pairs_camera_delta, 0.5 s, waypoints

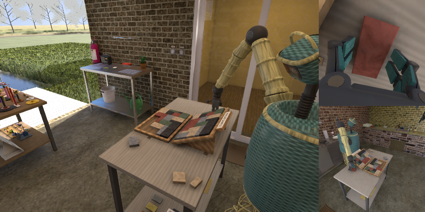R 477 76 1504, 2 90 43, 37 -41 84, 79. Base. Camera 756, -1 -90 -43

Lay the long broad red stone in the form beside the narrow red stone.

position x=+0 y=+0 z=+0 rotation rx=+0.3 ry=+0.0 rz=+0.2 grip=-24 | base forward=+0 left=+0 turn_left=+0.0
